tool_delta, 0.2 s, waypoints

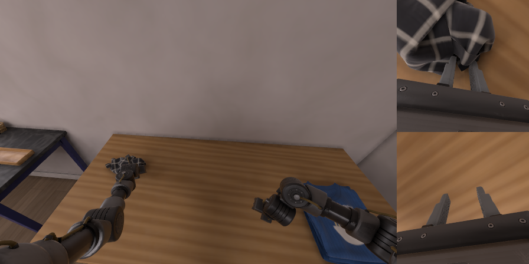R 285 717 286, 9 93 37, 90 8 -42, 51. L -376 830 566, -14 82 55, 96 -2 27, 25. Base. Head 7 41. Camera 1648, 0 66 75, 100 0 0

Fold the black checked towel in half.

R500499500 L498499500500500500475 B500500500
